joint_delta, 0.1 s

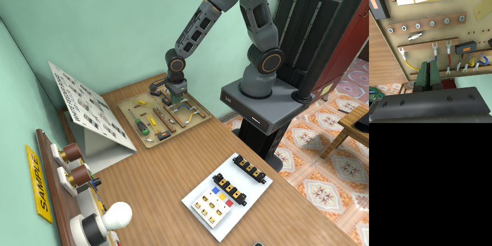R joints 24 22 122 -1 36 -24, 408 -153 901, 0 -1 -100, 1 -100 1, 5. Torso joints 498. Base. Camera 796 447 1484, -41 -56 -72, -81 58 0

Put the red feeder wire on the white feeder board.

R418496507510503567499 B500500500
